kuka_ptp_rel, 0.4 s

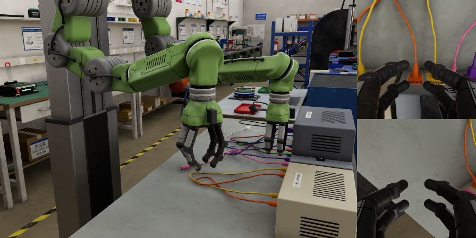R joints 10 -29 85 52 53 -139 -6, 457 -263 188, 0 -1 -100, 64 76 -1, 24, tips 18 -20 147, 18 20 147, -18 20 147, -18 -21 147. L joints -15 16 46 35 42 -120 -34, 581 64 128, -2 -1 -100, 0 100 -1, 21, tips 19 19 147, 18 -19 147, -18 -19 147, -18 19 147. Torso joints 803. Base. Camera 719 -964 487, -40 88 -25, 91 41 -2

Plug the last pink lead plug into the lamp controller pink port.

R: PTP_REL {A1 -12.64, A2 0.17, A3 1.08, A4 -2.59, A5 -1.40, A6 1.89, A7 27.28}
R: GRIP(24.5)
L: PTP_REL {A1 5.23, A2 -13.76, A3 15.91, A4 5.99, A5 8.86, A6 -13.78, A7 3.77}
L: GRIP(21.2)
SET_torso({t1 2.1})
